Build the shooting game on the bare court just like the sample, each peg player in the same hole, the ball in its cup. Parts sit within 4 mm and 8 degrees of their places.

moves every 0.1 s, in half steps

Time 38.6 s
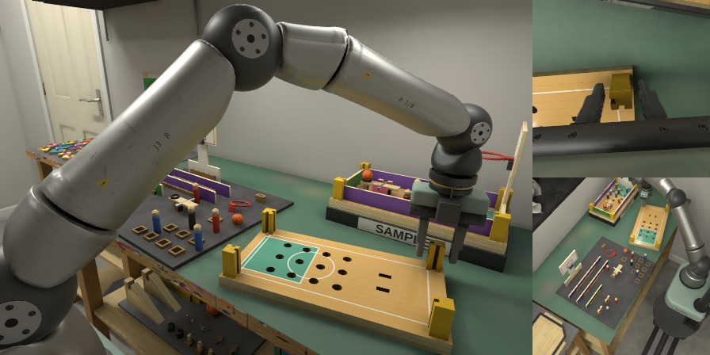C519 R577584378500600500592500460042e493498360

R500488500
R500468500
R486448504
R461432507
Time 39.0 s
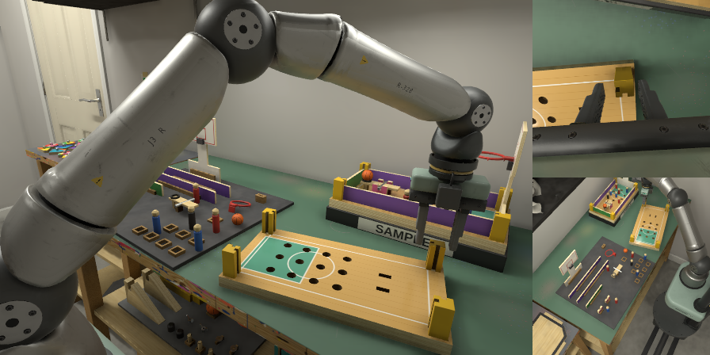C519 R575576379500600500592500460042e490496359

R429436511
R403460516
R385482518
R379494519500498500500
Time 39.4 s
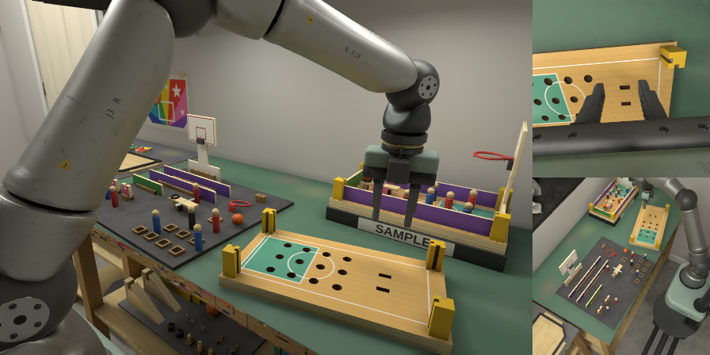C519 R553568382500600501592500461042e473483356

R377498519
R377502519
R377502519
R377502519498498502500
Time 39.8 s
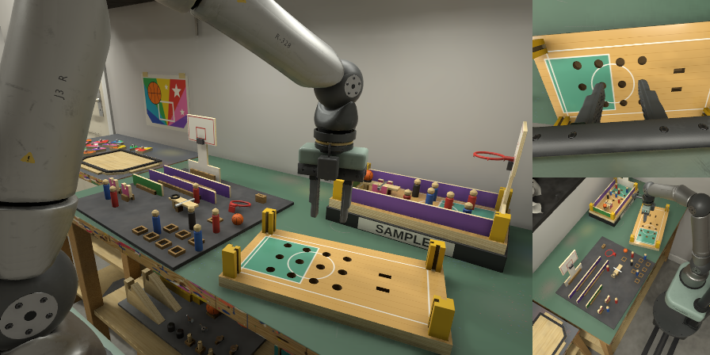C519 R526569387501600501592500461042e455473348

R378500521
R377500519
R375502520
R377502519
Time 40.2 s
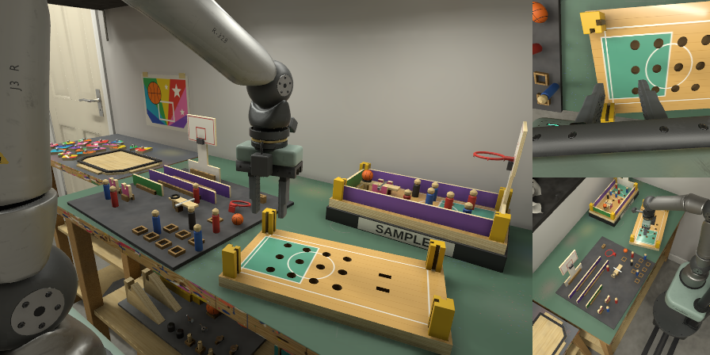C519 R502569390500600500593500462042e441469337

R380502521500498500500
R381504519
R391510518
R405518516
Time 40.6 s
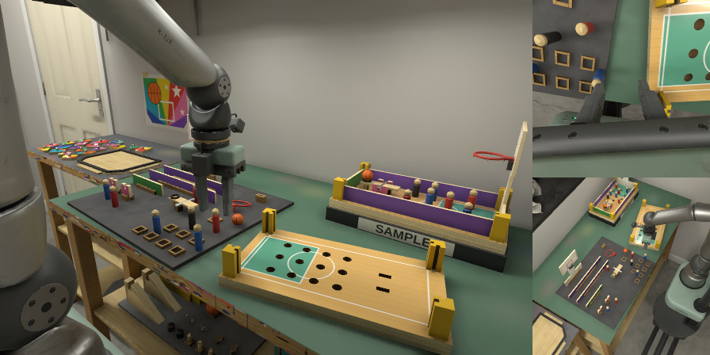C519 R474571395501600500593499463042e433467328

R431524513
R464526504
R488520501
R496510500
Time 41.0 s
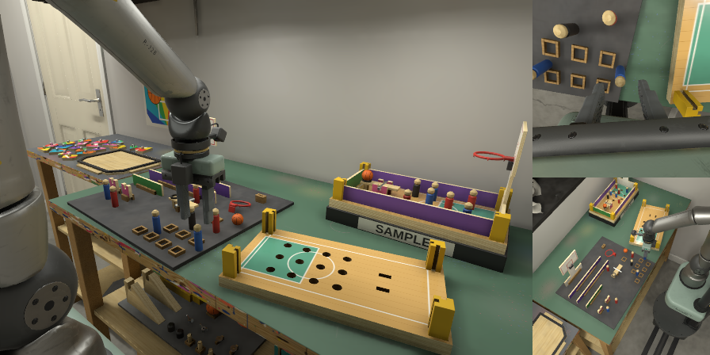C519 R466575396501600500593499463042e432467328

hold
hold
hold
R500512502500498500490
R500526504
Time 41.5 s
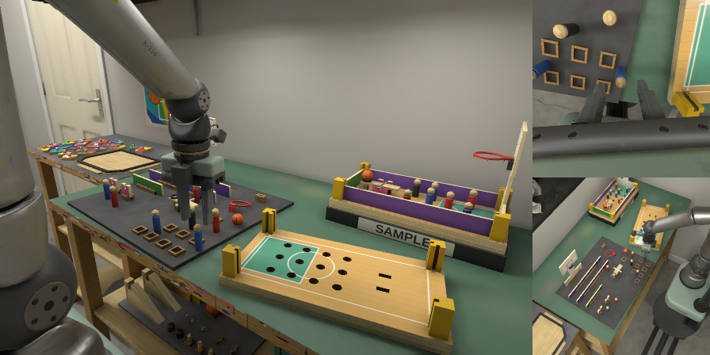C519 R466576396501600500593500463032e432467329

R500538502
R500540500
R500534500
R500522500
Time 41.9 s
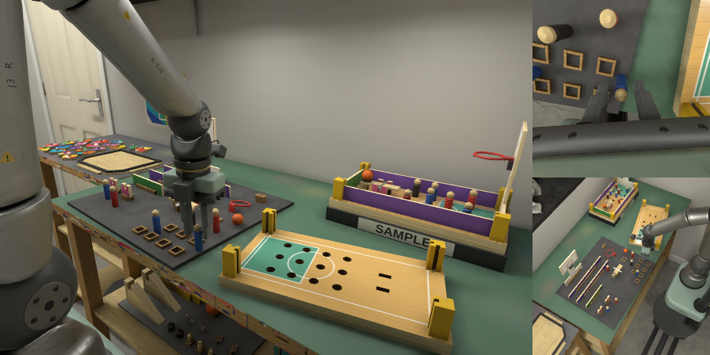C519 R466585396500600500593500464032e435468334

R500510500
hold
R500500500
hold
R500500500500500502468
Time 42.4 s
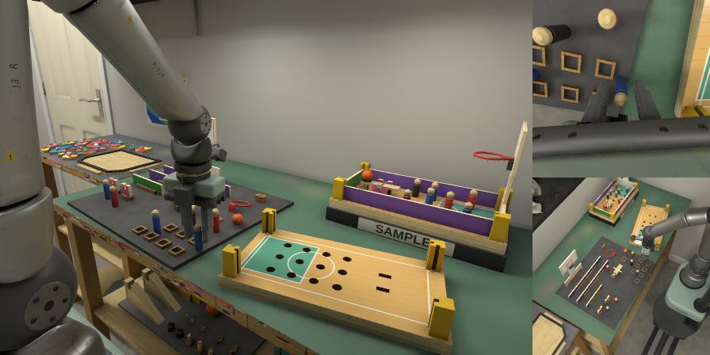C519 R466586396500600500593500464032e435468335

hold
hold
hold
R500496500
R500480500
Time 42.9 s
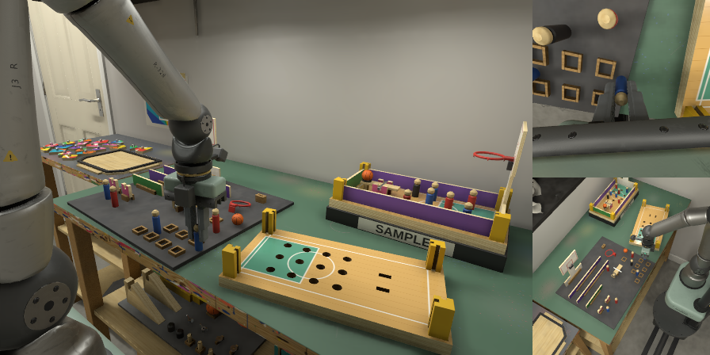C519 R466586396500600500593500464014e435468335

R506462501
R538452501500502498500
R575452501
R601462500500502500500
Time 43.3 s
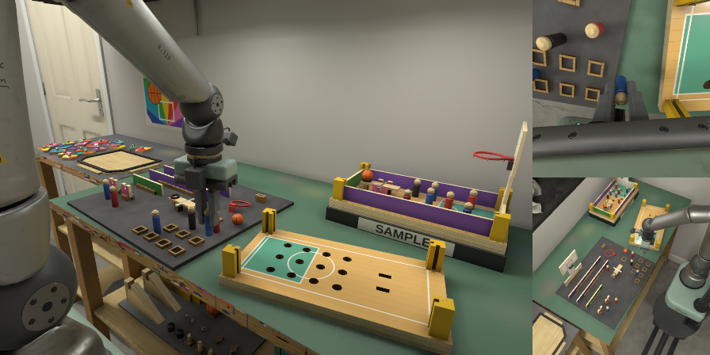C519 R474576397500600500593500463014e435468332

R613474498500502500500
R617484500500502500500
R613490500500502500500
R601502500500502498500
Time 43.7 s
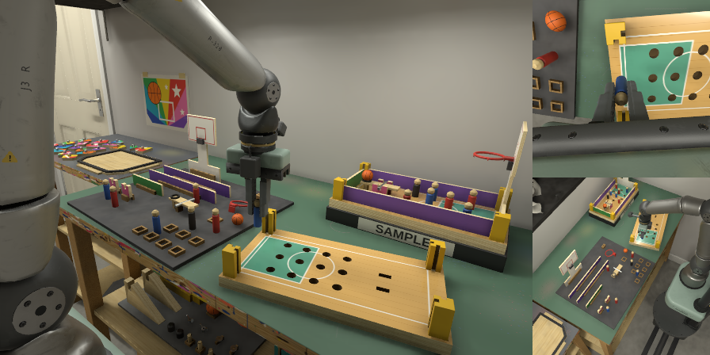C519 R499572396499600500592501461014e443469341

R583510500500502498500
R550518500
R522522499
R504514500
